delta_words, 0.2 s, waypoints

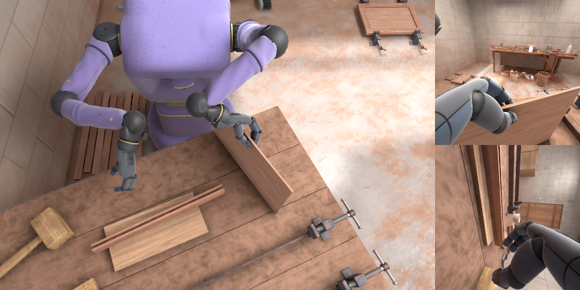R -316 945 329, -69 65 -33, 44 1 -90, 45, tips 17 10 105, 26 70 106, 7 70 106. L 106 838 414, 37 74 -56, -84 0 -55, 0, tips 17 -31 105, 26 -46 106, 7 -46 106. Camera 1079, 1 90 43, 100 -1 0

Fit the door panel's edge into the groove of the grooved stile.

R right 0 tipaway 0 open 1t500500500i500501500 L up 4t504471485i500521487m500512494
